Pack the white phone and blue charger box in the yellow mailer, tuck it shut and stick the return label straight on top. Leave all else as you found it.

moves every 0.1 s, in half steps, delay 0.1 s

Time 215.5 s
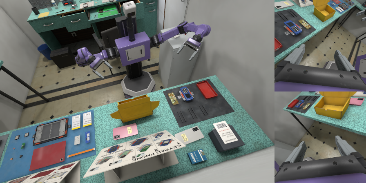C555 R427671419568561460442512420094e347693487 L572665439437559449429484569094e596667543

hold
R500498500 L500498500
R500492500e500492500 L500492500e500492500
R500484500e500484500 L500484500e500484500
R500474500e500474500 L500474500e500474500
R500466500e500464500 L500464500e500464500
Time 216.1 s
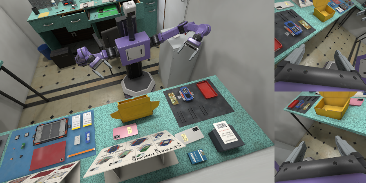C555 R427669419568561460442512420094e348691487 L572663439437559449429484569094e596665543

R500456500e500454500 L500454500e500454500
R500446500e500446500 L500446500e500446500
R500436502e501440498 L500436500e500440498
R500428502e501434498 L500428502e497436497
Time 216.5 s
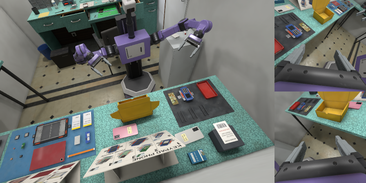C555 R427661419568561460442512420094e348684487 L572655439437559449429484569094e596657543

R500432500e501436498 L500432500e498438499
R500434500e502438500 L500436500e498438499
R500440500e500442500 L500440500e500442500
R500442500e500442500 L500442500e500442500
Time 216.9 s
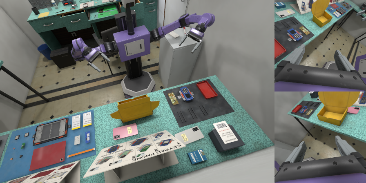C555 R427651419568561460442513420094e348674486 L573644439437559449429484569094e596648542

R500442500e500442500 L500442500e500442500
R498444500e500444500 L500444500e500442502
R500442500e500442500 L500442500e500442502
R500440500e500440500 L500440500e500440500
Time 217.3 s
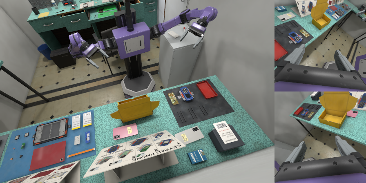C555 R427642419568561460442513420094e348665486 L573635439437559449429484569094e596638542

R500438500e500438500 L500438500e500440500
R500440500e500440500 L500440500e500440500
R500440500e500440500 L500440500e500440500
R500442500e500440500 L500442500e500440502
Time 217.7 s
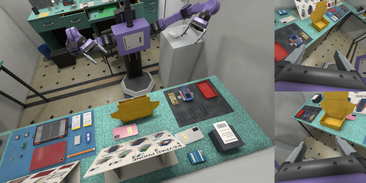C555 R427632419568561460442512420094e348655486 L573626439437559449429484569094e596629542

R500438500e500438500 L500440500e500440502
R500438500e500438500 L500438502e500438500
R500440500e500440500 L500440502e500440500
R500440500e500440500 L500438500e500440500
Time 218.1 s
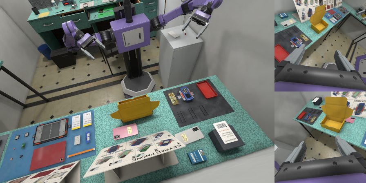C555 R427622419568561460442513420094e348645486 L573616439437559449429484569094e596619542

R500440500e500440500 L498438500e500440500
R500438500e500438500 L498438500e500440500
R500442500e500442500 L500442500e500442502
R500440500e500440500 L500440500e500440500
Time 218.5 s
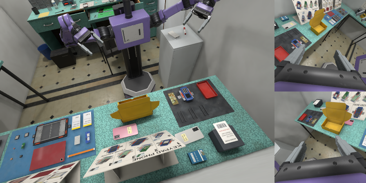C555 R427614418568561460442513420094e348638486 L572608439437559449429484569094e596612542

R500440500e500440500 L500442500e500440500
R500442500e500442502 L500442500e500442500
R500444500e500444500 L500444500e500444500
R500444500e500446500 L500444500e500444500
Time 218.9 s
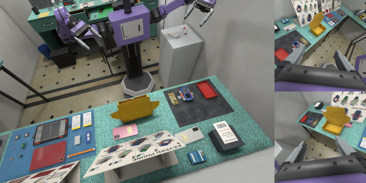C555 R427604418568561460442512420094e348627487 L572598439437559449429484569094e596601542

R500442500e500444500 L500442500e500442500
R500442500e500442500 L500442500e500442500
R498442500e500442502 L500442500e500442500
R499444502e500444502 L500442500e500444500
